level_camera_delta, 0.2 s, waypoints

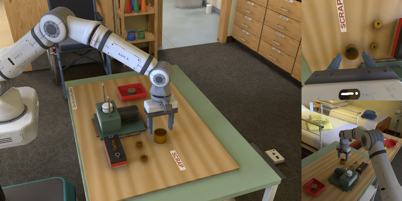R 34 682 871, 0 100 -1, -95 -1 -31, 66. Base. Camera 746, 0 54 84, 100 0 0

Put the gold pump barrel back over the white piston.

R500519500500500500501
